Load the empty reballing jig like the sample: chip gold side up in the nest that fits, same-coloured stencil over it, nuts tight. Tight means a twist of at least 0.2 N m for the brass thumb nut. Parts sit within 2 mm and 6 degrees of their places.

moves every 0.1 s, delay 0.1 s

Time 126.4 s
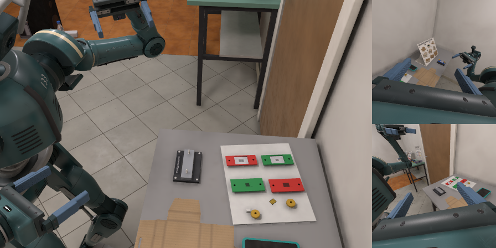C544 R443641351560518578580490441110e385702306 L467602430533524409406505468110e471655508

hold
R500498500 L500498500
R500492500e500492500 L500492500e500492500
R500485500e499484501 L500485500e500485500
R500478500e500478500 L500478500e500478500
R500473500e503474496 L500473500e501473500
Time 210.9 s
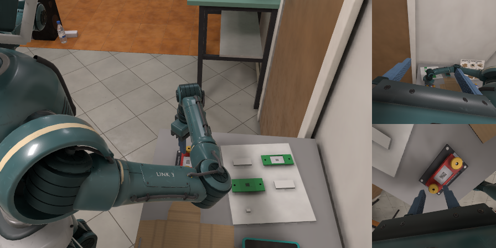C544 R505708432500600498448498415044e514650358 L440572451594524475473505404110e379626499

R501500499501446500500
R500500499500446500500
R500499500500446500500
R500500500500445500500
R500500500500446501500
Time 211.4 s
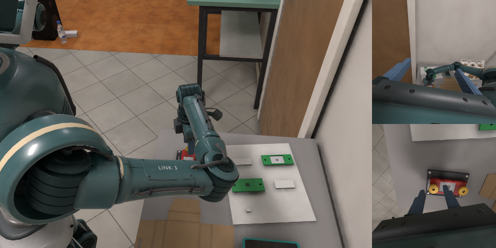C544 R505708432500600499541499409044e517645359 L440572451594524475473505404110e379626499

R500500500500447501500
R500500500500452500500
R500500500501468500500
R500500500500485500500
R500500500500496500500
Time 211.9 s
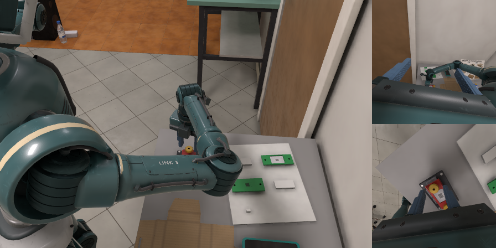C544 R505708432500600499593500463044e518642359 L440572451594524475473505404110e379626499

hold
R500500500
hold
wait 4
R500505501500500501500
R500509501
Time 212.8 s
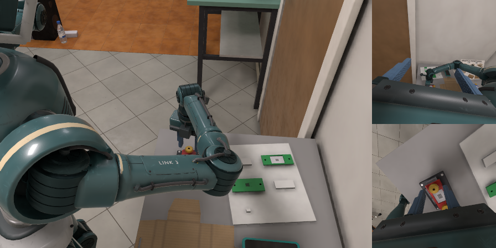C544 R505709432499600499594500465044e518642359 L440572451594524475473505404110e379626499

R500509501
R500507501
hold
hold
hold
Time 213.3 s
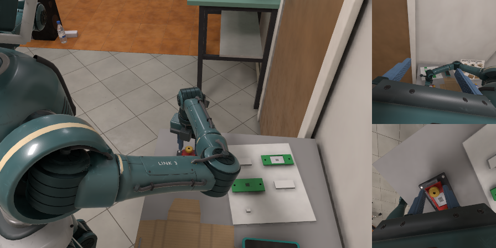C544 R505711432499600499594500465044e517644360 L440572451594524475473505404110e379626499

R500500499500500500468
hold
hold
hold
hold
hold
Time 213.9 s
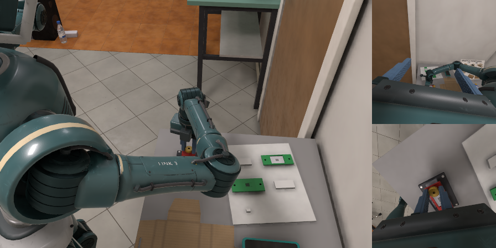C544 R505711432499600499594500465024e517644359 L440572451594524475473505404110e379626499

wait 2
R500500501500522501500
R500500501500544501500e498504499
R500500501500554500500
R500500501500554500500
R500500501499554500500
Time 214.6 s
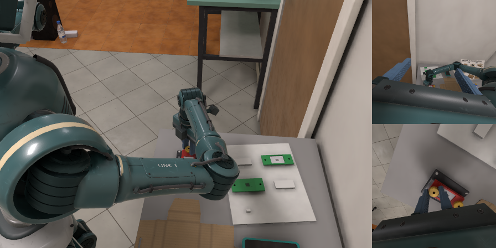C544 R505711432499600500541500409024e516646358 L440572451594524475473505404110e379626498

R500500501499554500500
R500500501499554500500
R500500501499555500500
R500500501499555500500
R501500501499555500500
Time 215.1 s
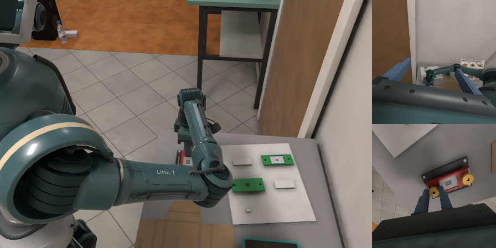C544 R505711432499600499447499415024e513652358 L440572451594524475473505404110e379626498

R501500501499554500500e495508500
R501500502499554500500
R501500502500555501500
R501500502500555501500
R501499502500555500500
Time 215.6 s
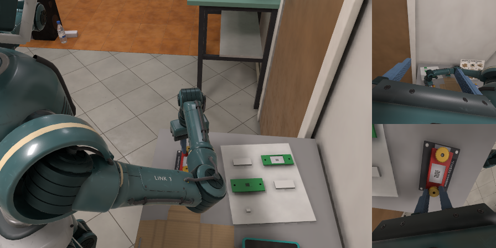C544 R505712432499600499401499487024e510657357 L440572451594524475473506404110e379626498

R501499502500555500500
R502499502500554500500
R502499502500554500500e491510501
R502499502500555500500
R502499502500555500500
